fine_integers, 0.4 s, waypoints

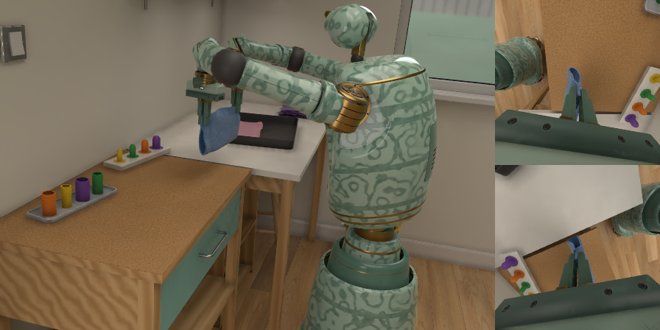R 529 -95 966, 0 0 -100, -99 10 0, 5. L 549 128 965, 1 1 -100, 99 -11 1, 7. Base. Camera -96 1583 1361, 30 -90 -32, -94 -34 7
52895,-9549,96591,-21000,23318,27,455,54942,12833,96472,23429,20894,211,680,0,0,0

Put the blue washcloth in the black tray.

52951,-9454,96557,-21003,23371,-16,414,55011,12993,96418,23441,20870,201,683,-1195,-3342,-220
